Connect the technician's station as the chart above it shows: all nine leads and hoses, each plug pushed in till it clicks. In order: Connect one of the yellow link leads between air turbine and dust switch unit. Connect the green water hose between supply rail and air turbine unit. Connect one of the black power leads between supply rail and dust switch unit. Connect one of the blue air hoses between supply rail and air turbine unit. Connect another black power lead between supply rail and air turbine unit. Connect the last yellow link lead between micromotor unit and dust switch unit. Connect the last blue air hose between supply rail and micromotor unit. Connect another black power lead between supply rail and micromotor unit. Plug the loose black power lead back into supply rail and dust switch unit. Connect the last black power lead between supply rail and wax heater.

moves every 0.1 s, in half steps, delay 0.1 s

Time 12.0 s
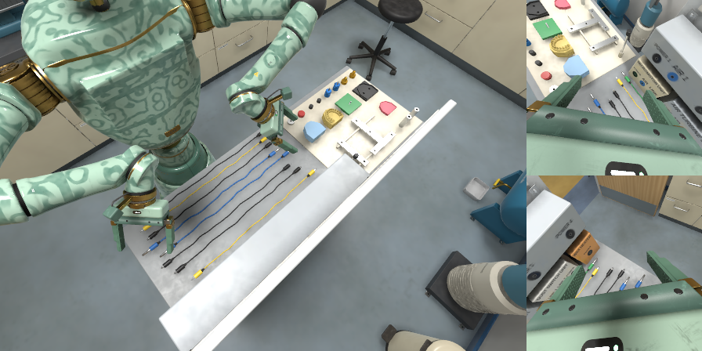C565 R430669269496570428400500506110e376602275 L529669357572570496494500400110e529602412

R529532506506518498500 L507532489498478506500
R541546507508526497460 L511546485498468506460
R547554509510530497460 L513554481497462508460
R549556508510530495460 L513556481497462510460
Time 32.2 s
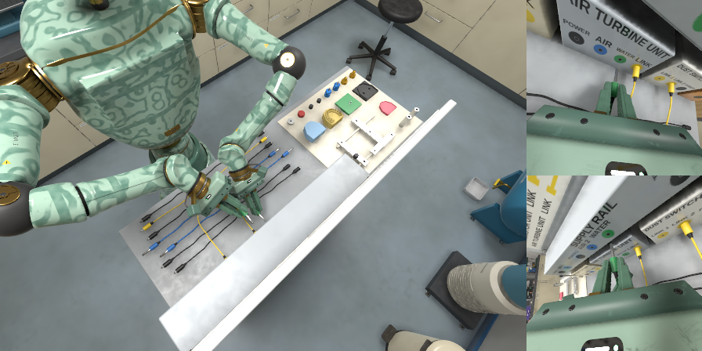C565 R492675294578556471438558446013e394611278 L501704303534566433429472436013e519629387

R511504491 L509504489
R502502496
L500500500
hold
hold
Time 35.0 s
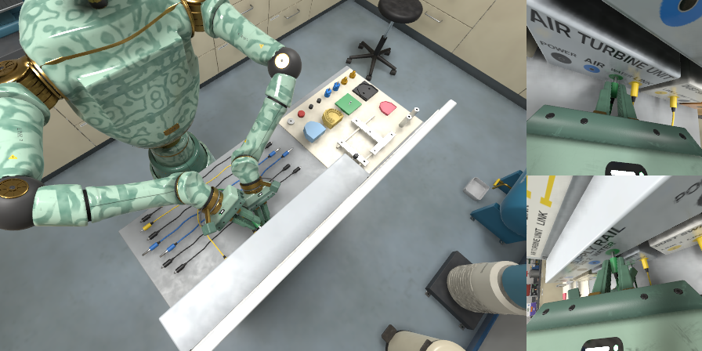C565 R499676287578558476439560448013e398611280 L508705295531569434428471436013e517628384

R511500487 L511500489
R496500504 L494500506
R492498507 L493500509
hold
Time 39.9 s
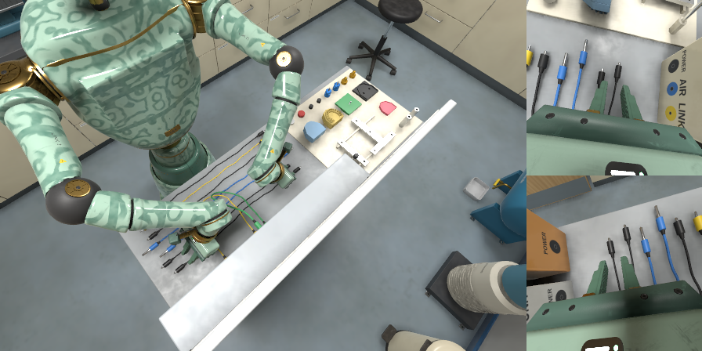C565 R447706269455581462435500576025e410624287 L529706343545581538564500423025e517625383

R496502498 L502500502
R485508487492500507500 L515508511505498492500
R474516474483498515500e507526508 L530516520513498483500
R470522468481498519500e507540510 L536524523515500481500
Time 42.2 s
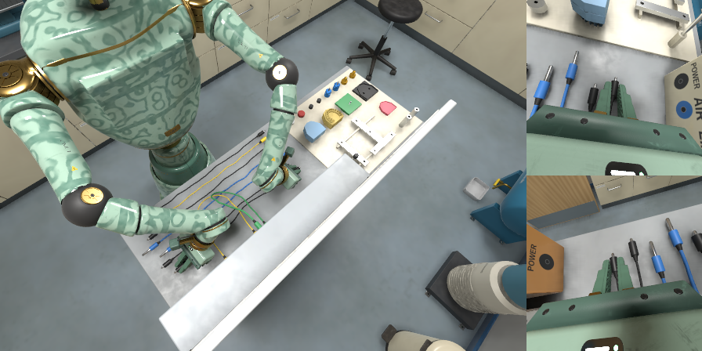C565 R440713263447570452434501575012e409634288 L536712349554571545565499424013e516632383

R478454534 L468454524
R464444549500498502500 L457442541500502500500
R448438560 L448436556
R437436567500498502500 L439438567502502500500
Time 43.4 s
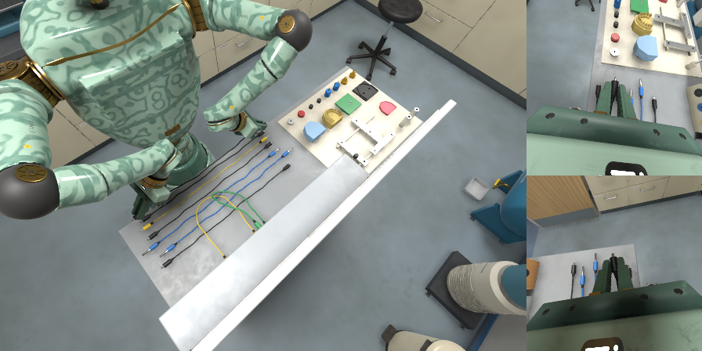C565 R410690298454569444424503565012e404605284 L502689380561570537555495417013e517604385

R526500470495466492500e485512491 L479482429487534493500
R536504465495464492500e477520482 L482486419485536493500
R538504465495464492500 L482482415483536493500
R540502465495462490500 L481480411484538495500
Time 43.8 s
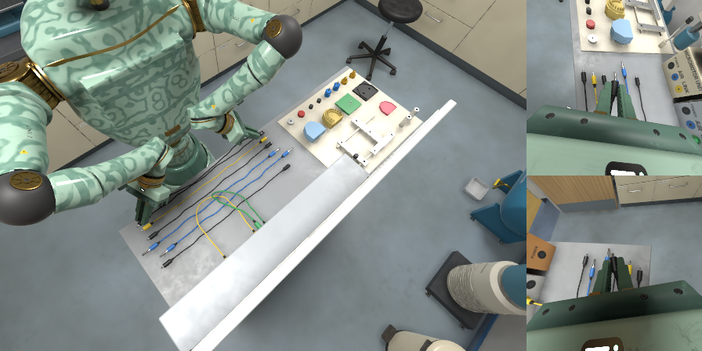C565 R416691291473569433411509544012e400608281 L498685364571569514533485407013e511602378

R542504467495462490500 L477482409484538495500
R544506469497462490500 L475484410484536497500e493514488
R546506471497462490500 L475486406484538497500e497526490
R546502473497462490500 L475486406484538499500
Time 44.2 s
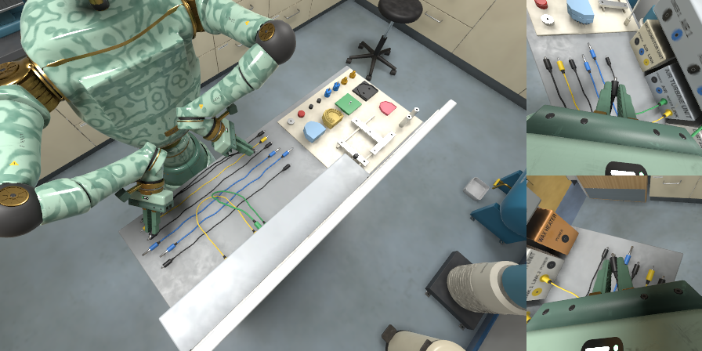C565 R425692284497568427403516519012e391613277 L493681345573567487507474404013e508604375

R548500474499462490500 L473486404484538499500
R550496472499462490500 L471484400482538501500
R550498474501462490500 L469486400482538503500
R552500476501462490500e441520488 L471486400484538503500
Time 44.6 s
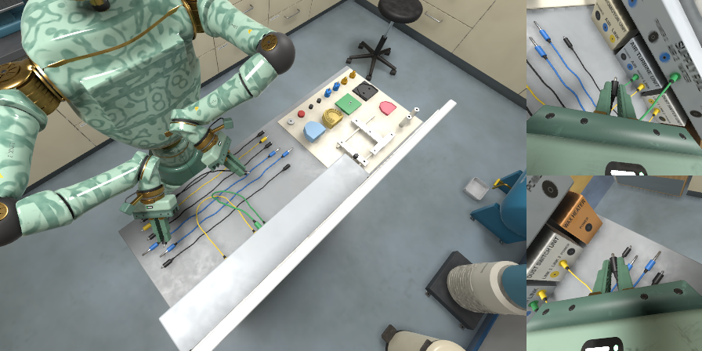C565 R435692278520567429403522493012e381618274 L487679324565565461482463409013e509611375

R554502476501460490500e437524491 L470488396484538503500
R552506476503460490500e445516494 L468488396484538505500
R553510478503460490500e462506497 L466488396484538507500
R557518480503460490500e464514497 L466490396485538509500
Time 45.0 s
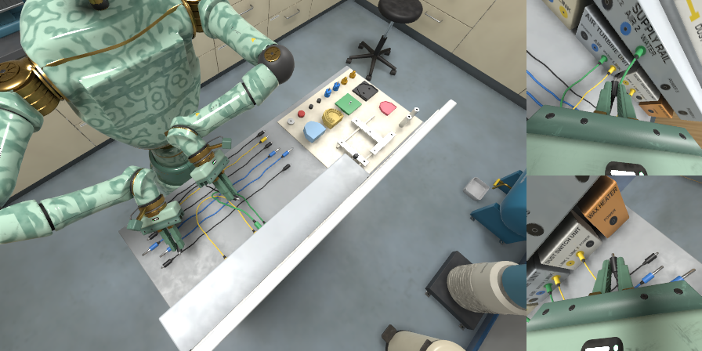C565 R446693273543566438410528468012e371621272 L480676303550561439461453421013e509618374

R557526478503460492500e474522500 L466490396485538509500
R557536478505462492500e482520499 L464492396487540509500
R555540478505464492500e498514500 L467494400487538509500
R552540476506468494500 L477498409489532509500
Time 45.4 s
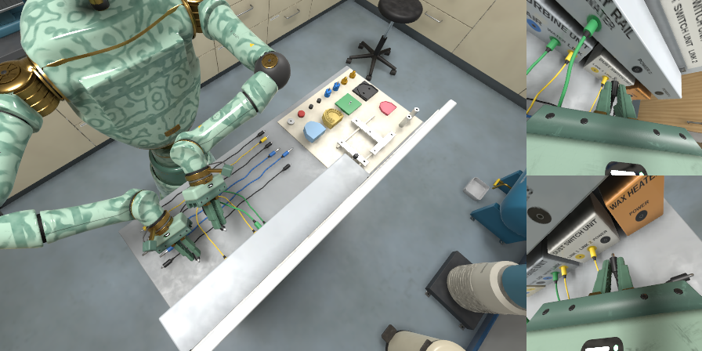C565 R458700268561564454423534446012e368625273 L473674281528557423445444438013e507621372

R546534475504476496500 L493502426492524507500
R534522477504488498500 L504504452496514504500
R523512480 L512506471
R513504489 L509504487
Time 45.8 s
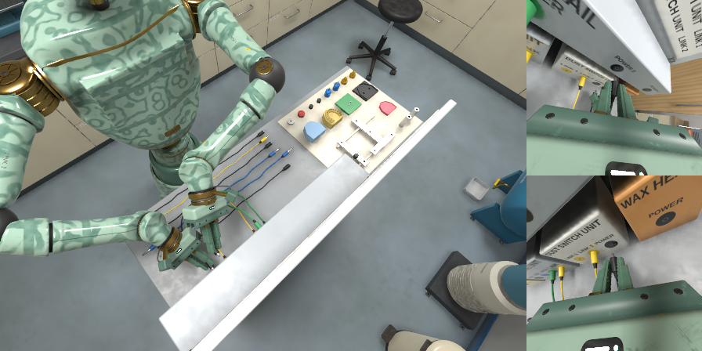C565 R466705262567564462430537439012e372627273 L473675269517555418440440447013e504623370

hold
L502500502
hold
hold
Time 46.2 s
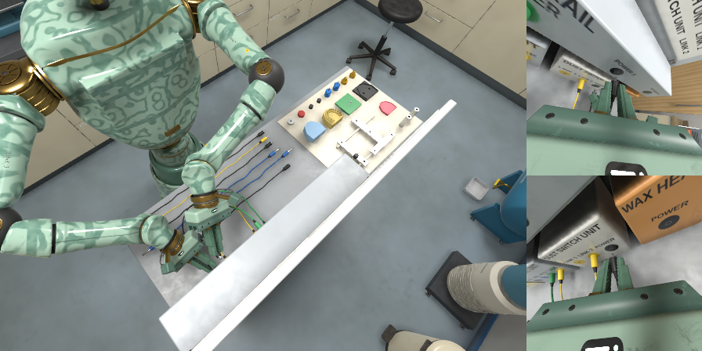C565 R466705262567564462430537439012e373627273 L474675269517555418440440447013e504623370

R500500502500498500500
hold
hold
R506500494 L504500494500504500500
R511500487502500498500 L509500487502506500500
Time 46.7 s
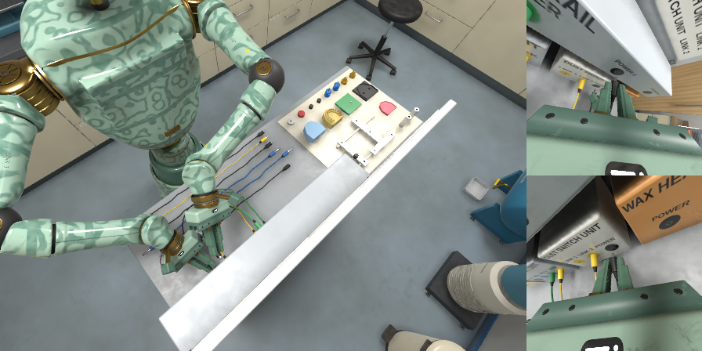C565 R466706262567564463430537438012e373627273 L474675269517555418440440447013e504623370

R515500485 L513500483
R517498483 L515498483
R517498483 L517498483
R518498479 L520498478
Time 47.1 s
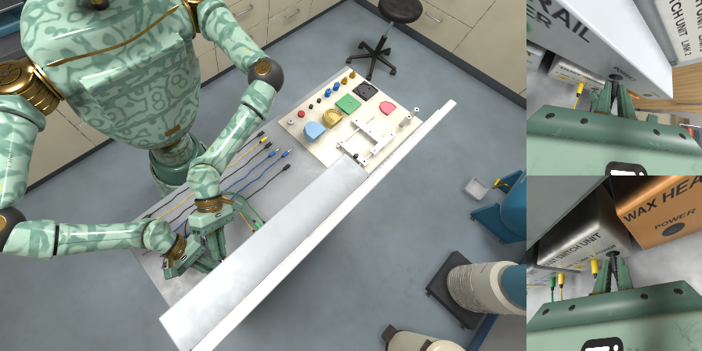C565 R469706259567564464431538439012e376627273 L476675266515556419439441448013e503623369

R517498481 L519498481498500498500
L515498485
R502498496 L504498496
R496498502 L496498504
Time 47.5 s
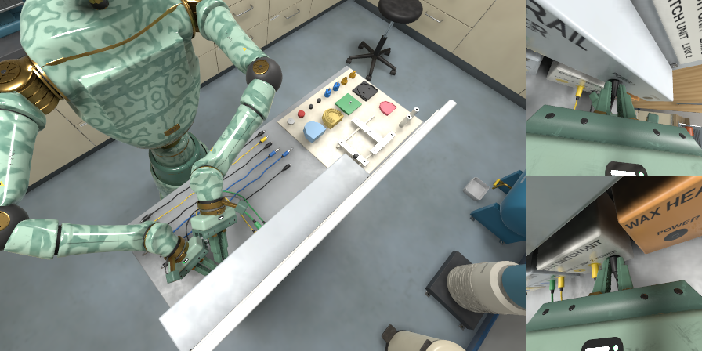C565 R470706258567565464431538439012e376626273 L477675264514556419438441448013e503623369

R494498504 L496498504
L496498504
hold
hold
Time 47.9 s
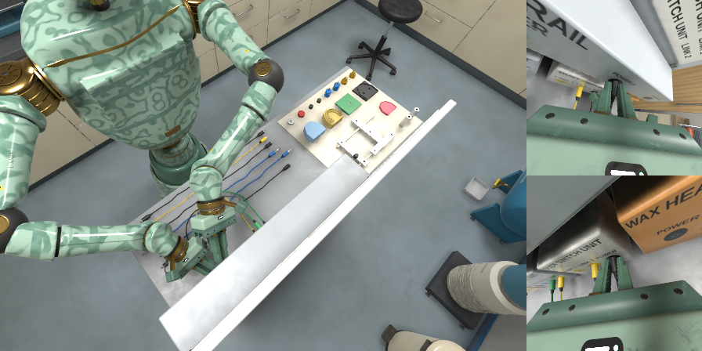C565 R470706258568564463431538439012e376627273 L477675265515555418438441448013e503623369

R498498502
hold
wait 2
R498498502500500500513 L496498504500500500513
hold
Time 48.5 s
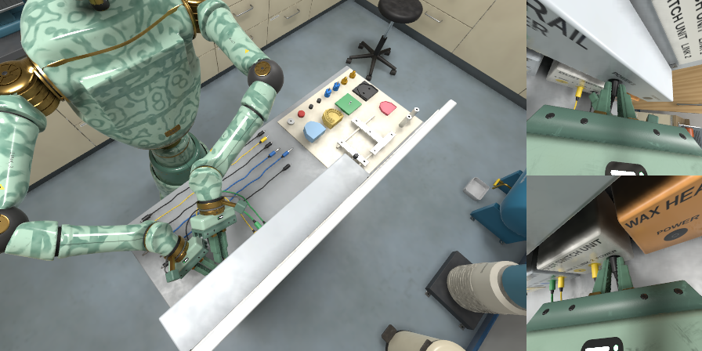C565 R470706258568564463431538439015e375627273 L477675265515555418438441448013e503623369

hold
hold
R496496502 L500496504
R488490507 L497492512
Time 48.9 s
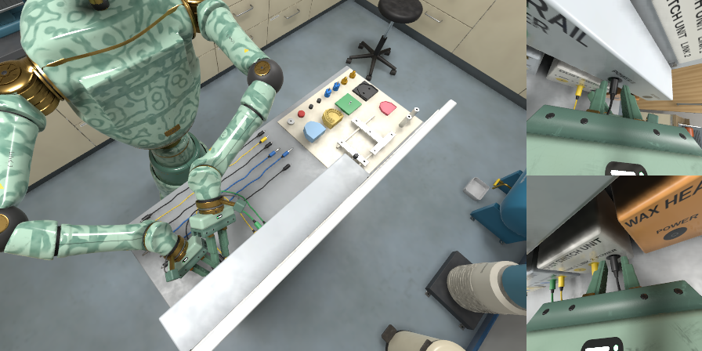C565 R470706258568564463431538439025e375627273 L476675265515555418438441448026e503623369

R477480512500502500500 L494484525
R463470521 L489474541
R454464525500506502500 L488472557502496500500
R448466526498514504500 L493480571506486498500
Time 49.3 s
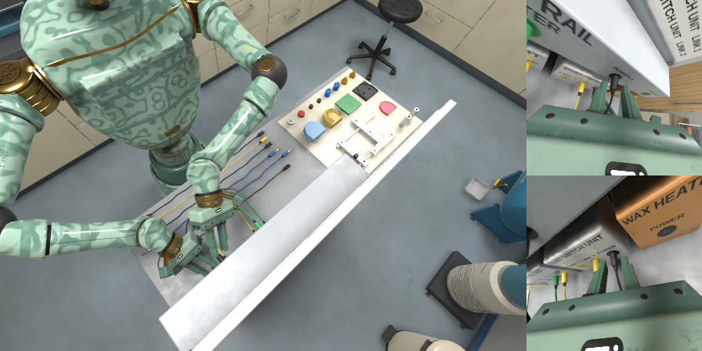C565 R464701261567564463430538440025e368623272 L475671271516555418438441448026e508620373

R448468524498522506500 L504490578508478493500
R447472520499530508500 L516502585512470493500
R449476516499536510500 L524510586514464493500
R453482516499540510500 L531516588516462493500e500482500
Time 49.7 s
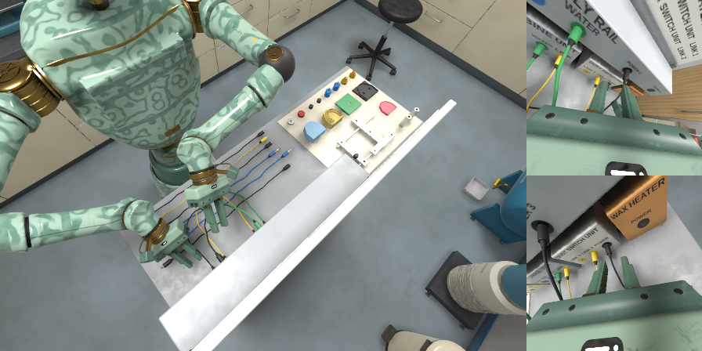C565 R452694266554567449417533455025e364621272 L477671290534560428449447432026e511617376

R457488513501540510500e526492500 L532518586516462495500
R461494513501538512500 L532520584516462497500
R463496513501538512500 L534520582516462497500
R465500513503540512500 L534526582518460497500
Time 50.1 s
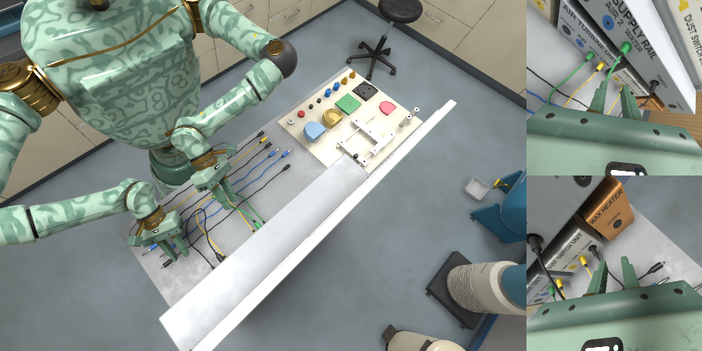C565 R444693269537570439407528476025e369620272 L483674305550566443465455418026e511614376

R467500512503540510500 L536526580518460499500
R467500512503540510500 L536526578518462501500
R469500512505538510500 L536528578516462501500
R471500514505538510500 L534530576516462503500
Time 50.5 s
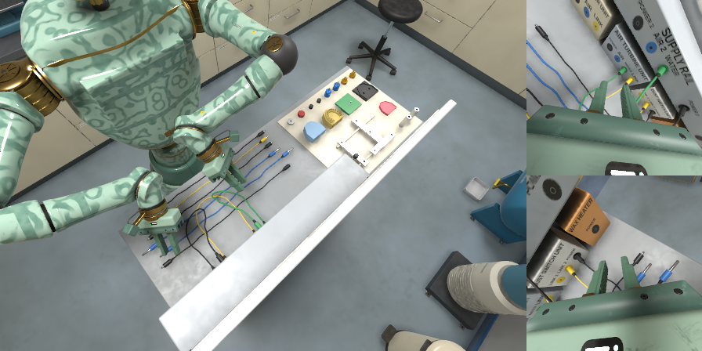C565 R437693271514574434402522504025e377619273 L491680321562571466488466407026e511611377

R471500516505540510500 L534530574516460505500
R473500518507540510500 L531532572516460505500
R475502518507538510500 L529534568516462505500
R476508522509538509500 L527538566515462507500
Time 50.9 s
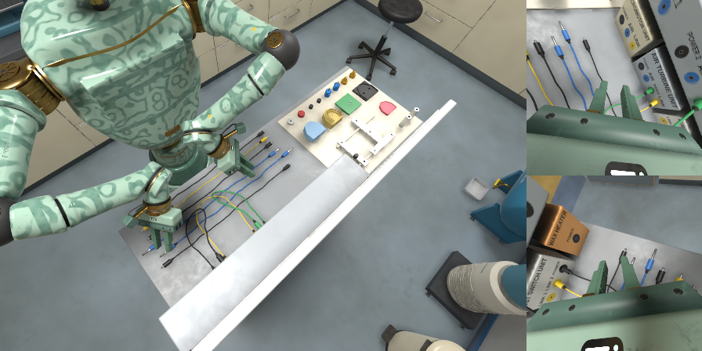C565 R431693274491577437406515531025e384616275 L498686336566575492516476404026e512609378

R478516524509538507500 L525540562515462509500
R480524526509538507500 L522542559515462509500
R482532527509536507500 L520546557513462511500
R484538529508536505500 L518550553513464511500e520536521
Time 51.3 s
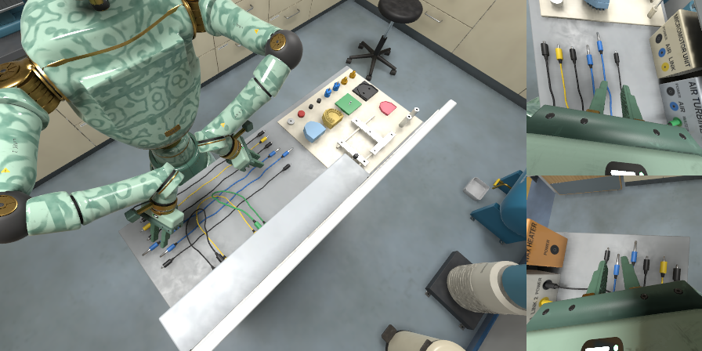C565 R427697279471579446417507556025e392616277 L503695349560579517542488410026e515613381

R486540529508534503500 L516548549511466511500e520538523
R488538527508530503500 L513542541509470509500e515532519
R491530519506522504500 L508530531507478508500e513524517
R497518510504512502500 L503516518504488504500e507514510
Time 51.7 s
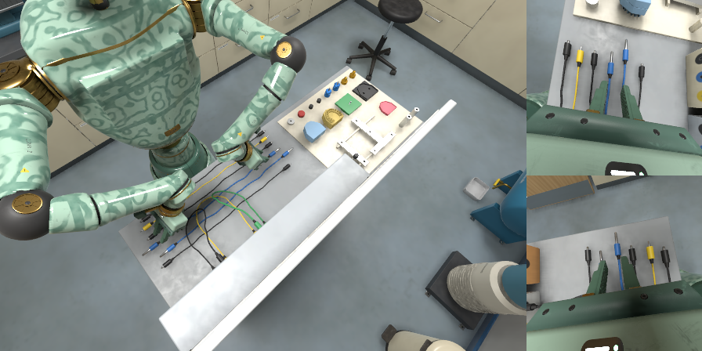C565 R424705285458581459432501573025e396621279 L506705358547581535562498422026e519620384

R498506506 L500506506e504504506
hold
L500500500500500500500
L500498500
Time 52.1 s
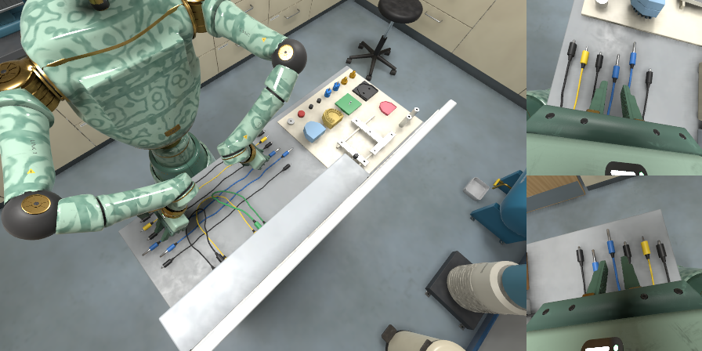C565 R424706286456581462435500576025e396621279 L507706359545581538565499424026e519621385

R500500500
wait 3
R500500500
L500498500
hold
R500498500
L502500502
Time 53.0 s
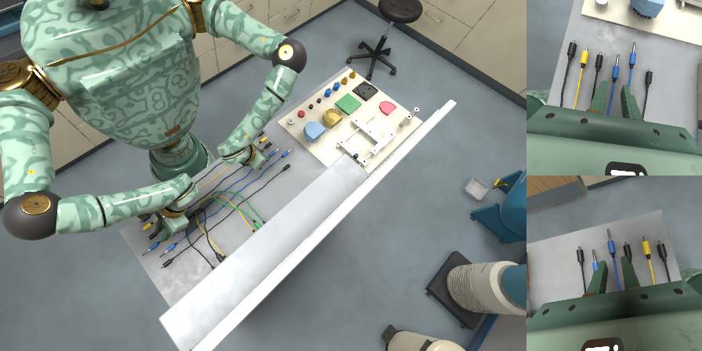C565 R424707286456581462434500576025e396622279 L507706359545581538565500424026e519621385

R489506489494500506500 L513508511504498494500
R474514476485500515500 L526518524511496487500
R470522468481500517500 L532524530515496485500
R472522470483500517500 L532526528513496485500e494528494
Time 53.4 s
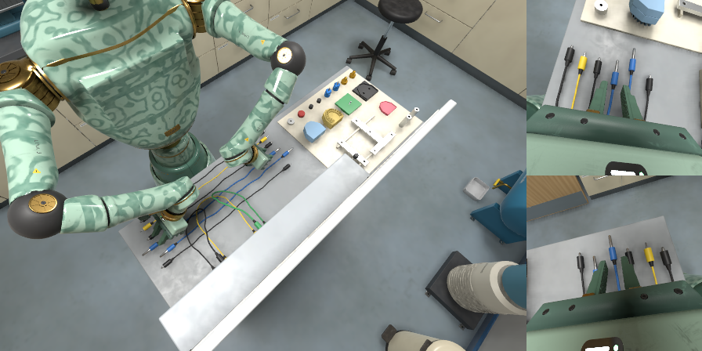C565 R420709281450574455434501575025e399623280 L511709363549575544567500425026e518623384

R478524480491500511500e500532502 L524524520507498489500e500534504
R487522491496500504500e488536497 L511522511504500496500e503534510
R494514496 L502514506
R498506498 L500506502
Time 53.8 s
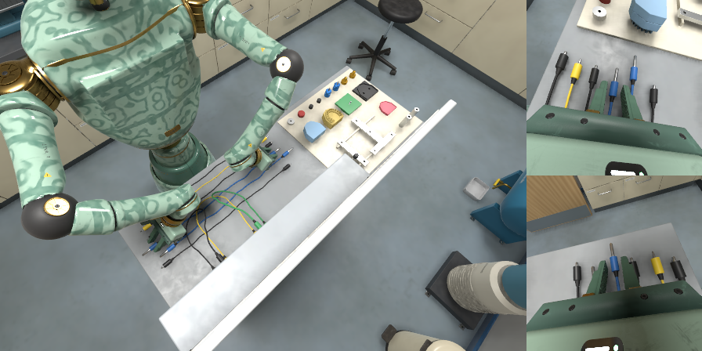C565 R417714278446569453435501576025e398629280 L515714366553571548567500426026e518629385

hold
hold
R500498500500500500475 L500500500500500500475
hold
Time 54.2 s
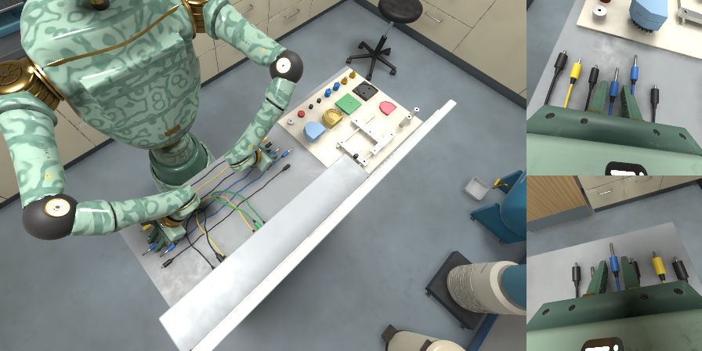C565 R417714278446569452435501576017e398629280 L515714366552571548567500426015e518629385

hold
hold
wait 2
R498492504 L496492502
R497482510 L490482505
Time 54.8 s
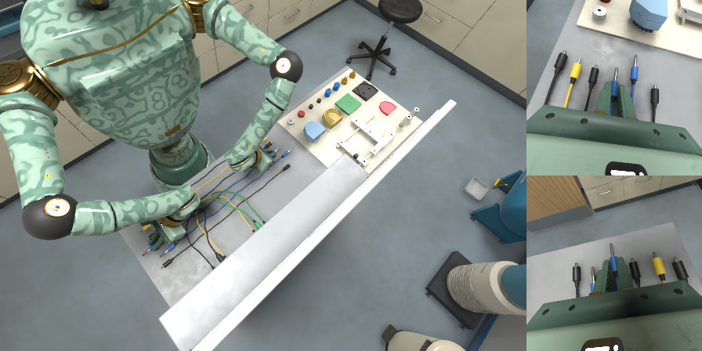C565 R417714278446569452435501576012e398629280 L515714366553571548567500426013e518629385

R492464521 L481464509
R484448529500498500500 L473448516500502500500
R475430536500496500500 L466430529500504500500
R465422541500496502500 L463420539500504500500
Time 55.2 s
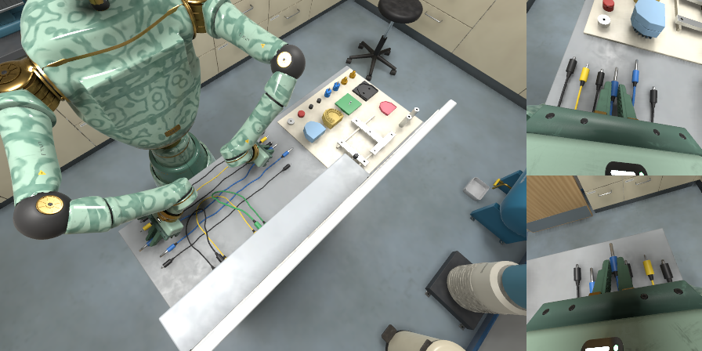C565 R415706283447570452434501575012e397620279 L510706368553571546566499425013e519619385

R456426549498494502500 L456424549500506500500
R452440556498492502500e502444506 L452438552500510498500e494446500
R470454550496484500500e513462511 L461460537500516496500
R499468536496478496500e525474518 L479480512498520496500
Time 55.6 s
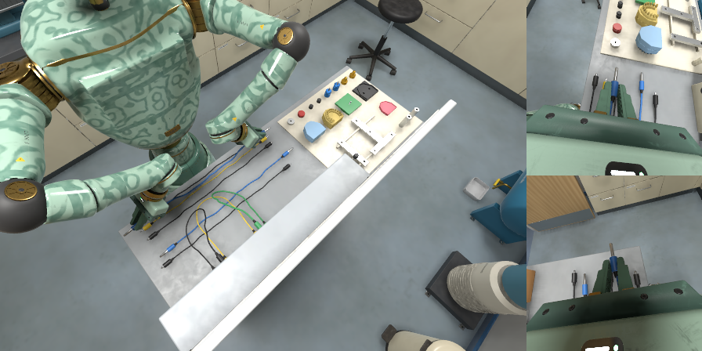C565 R407692293450569448429502571012e398608280 L501692378556571542561498421013e518608385

R534476520493472492500e534482522 L499494482494528494500
R557482508491468491500 L513502463492532495500
R570480501491464487500 L520504450490536495500
R572482503493462486500 L518504447488538495500
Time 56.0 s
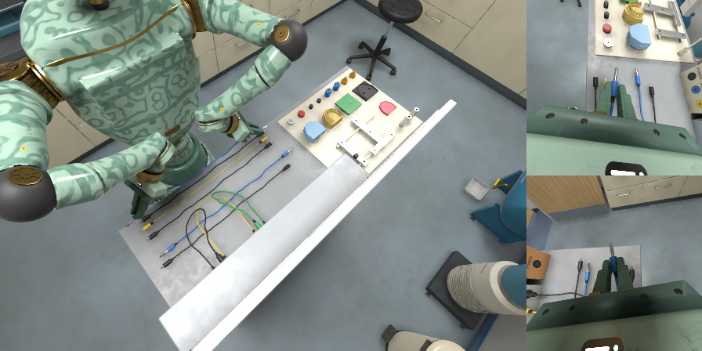C565 R415687297466568435416510554012e404604284 L502691374566570526544492411013e517608383

R573482505493462486500 L516504447488538495500
R575484505495462486500 L514504447488538497500
R579484504495462484500e502512498 L516504445488538497500
R581484506497462484500e493524490 L514504443486538499500
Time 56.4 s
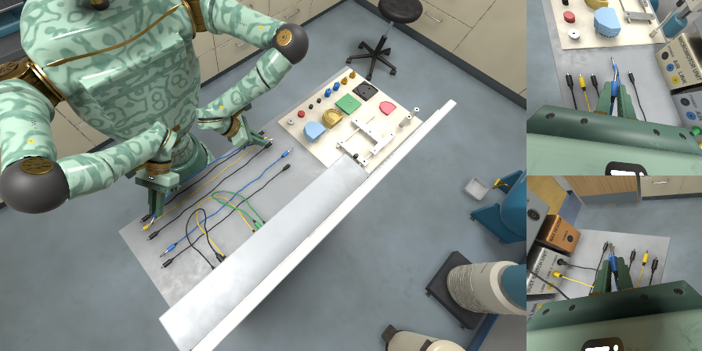C565 R430683297492567427406520529012e407605286 L505692363572569502518483403013e519612386

R583484508497462484500 L512504441488536499500
R583484510499462484500 L510502441488538499500
R583484510499462484500 L510502439486538501500
R585484510501462484500 L510502439486538501500
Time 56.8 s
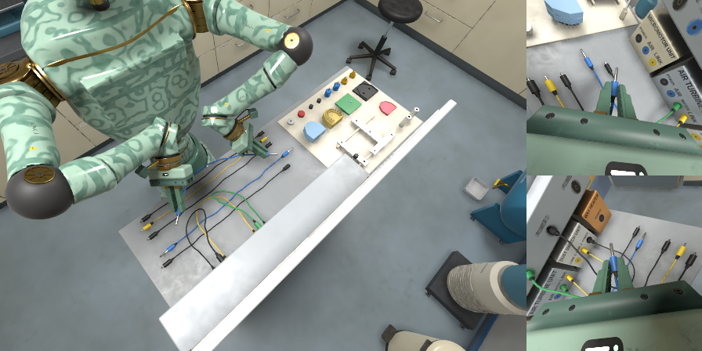C565 R448680298519565427405531503012e405611284 L508693350570568477492475403013e524619393

R587484512503462482500 L510502439488538501500
R587486512503462482500 L508502439488538503500
R587486512503460484500 L507502437488538505500
R587484512505460486500 L507504437488538505500
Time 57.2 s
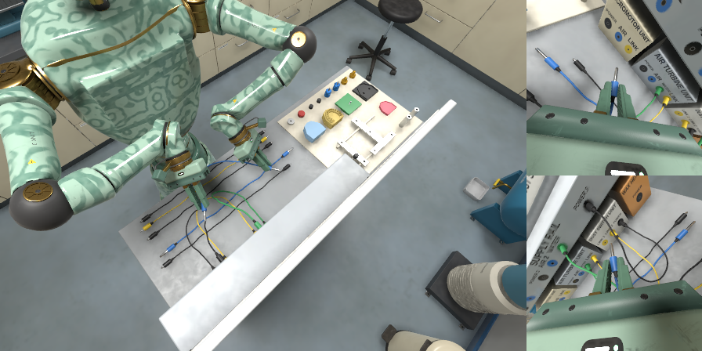C565 R466677300544562436411541479012e402618281 L510693337560566454468467411013e527621400

R587484514507460485500 L507504437488540507500
R587484514507462485500 L508504439488538507500e513512537
R585484514509462485500 L508502439490538507500e510512533
R585486512509462485500 L508504439490538507500
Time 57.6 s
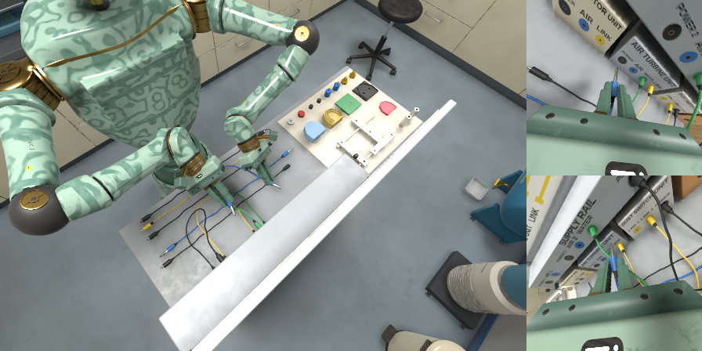C565 R484674303565559453424550459012e400619280 L511694324543564436448459425012e529622405

R575492508509466487500 L504510444490534507500
R563498505507474491500 L500520452494524506500
R550504500504484496500 L497532462496514504500
R538510495 L494540472498506502500
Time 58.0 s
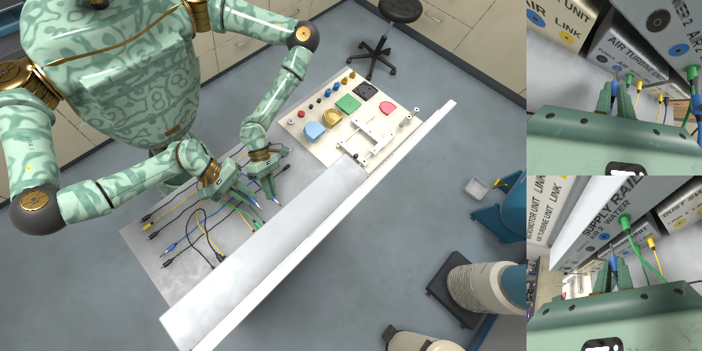C565 R499673304578556471438558447012e401620281 L512697313526561425435454440012e529624404

R526514496 L495538480
R518512497 L495530484
R510506497 L495518492
R504502500 L498506498
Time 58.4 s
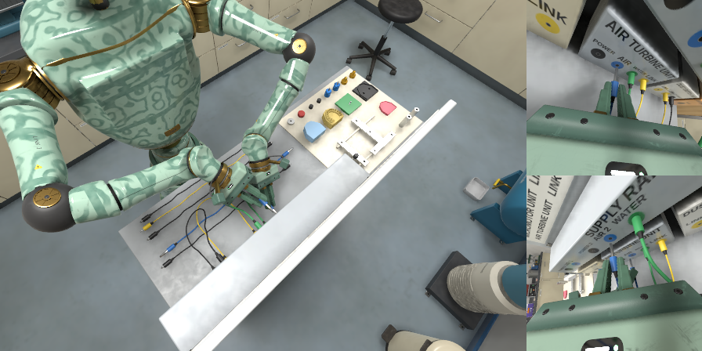C565 R505675303578556472439558446012e404622283 L511704308524561425435453441012e527629401

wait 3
L500500500
hold
R500500498502500498500 L500500498500502500500
R506500494504500498500 L504502494502506498500
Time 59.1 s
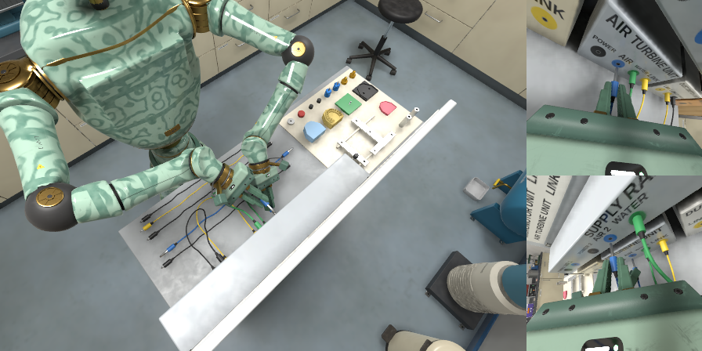C565 R505675303578556472439558446012e404622283 L511705308524561425435453441012e527630401

R509500487504502500500 L509502489502508498500
R515498485 L513502485
R513498487 L513500485
R507498491
